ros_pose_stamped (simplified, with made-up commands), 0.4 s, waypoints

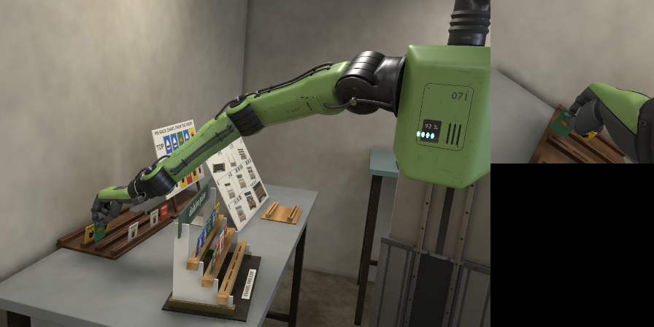R 256 -795 92, 9 -35 -93, 32 -88 36, 0, tips 20 48 121, 21 60 125, 5 35 76, -9 33 67. Base. Camera 927 163 552, -79 -57 -23, -60 80 7
pose: {position: {x: 0.2559, y: -0.7954, z: 0.0916}, orientation: {x: 0.969, y: 0.168, z: 0.015, w: 0.181}}
gripper: {position: 0.0000}
thumb: {thumb_x: 0.0204, thumb_y: 0.0482, thumb_z: 0.1208}
index: {index_x: 0.0209, index_y: 0.0600, index_z: 0.1254}
middle: {middle_x: 0.0053, middle_y: 0.0346, middle_z: 0.0761}
ring: {ring_x: -0.0094, ring_y: 0.0330, ring_z: 0.0673}
base: {forward: 0.0000, left: 0.0000, turn_left: 0.000}

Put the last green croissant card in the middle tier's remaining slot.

pose: {position: {x: 0.3259, y: -0.7554, z: 0.1216}, orientation: {x: 0.954, y: 0.197, z: -0.031, w: 0.224}}
thumb: {thumb_x: 0.0209, thumb_y: 0.0546, thumb_z: 0.1177}
index: {index_x: 0.0206, index_y: 0.0532, index_z: 0.1234}
middle: {middle_x: 0.0053, middle_y: 0.0339, middle_z: 0.0770}
ring: {ring_x: -0.0092, ring_y: 0.0323, ring_z: 0.0666}
